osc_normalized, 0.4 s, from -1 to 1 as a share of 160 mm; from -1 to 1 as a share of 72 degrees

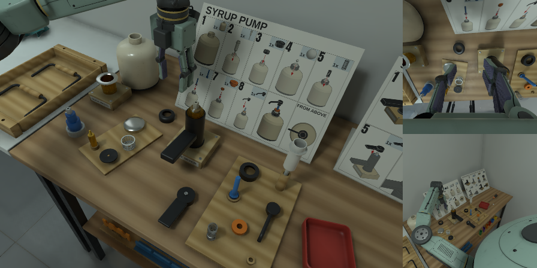R 807 -40 175, 0 0 -100, 8 -100 0, 57. Camera 384 -428 589, 56 39 -73, 62 -78 5

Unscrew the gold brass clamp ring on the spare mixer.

[-0.145, -0.496, 0.123, 0.003, 0.000, 0.018, 0.06]
